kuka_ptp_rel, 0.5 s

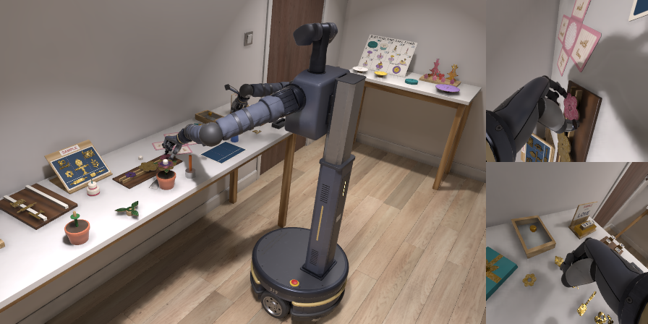R joints 61 25 -74 97 25 -101 125, 596 -112 97, 26 19 -95, 55 -84 -2, 0, tips 31 56 85, 17 55 126, 6 45 84, -11 41 77, -27 41 78. L joints 57 65 -83 96 22 -39 26, 594 399 29, 29 47 -83, -87 50 -2, 36, tips 15 -10 125, 15 -76 125, 6 -45 62, -10 -43 56, -22 -42 51. Torso joints 700. Base. Camera -756 1600 1005, 52 -70 -49, -79 -61 4

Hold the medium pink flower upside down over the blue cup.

R: PTP_REL {A1 -1.63, A2 0.79, A3 0.81, A4 3.25, A5 -1.33, A6 -0.79, A7 3.52}
R: SET_thumb({thumb_x -0.1, thumb_y -1.3, thumb_z -0.3})
R: SET_index({index_x 0.9, index_y -4.1, index_z -1.2})
R: SET_middle({middle_x 0.4, middle_y 0.2, middle_z -4.0})
R: SET_ring({ring_x 0.0, ring_y 0.2, ring_z -1.2})
R: SET_little({little_x 0.4, little_y -0.3, little_z -4.3})
L: PTP_REL {A1 1.40, A2 1.00, A3 0.34, A4 1.96, A5 2.28, A6 -1.34, A7 -1.44}
L: GRIP(20.3)
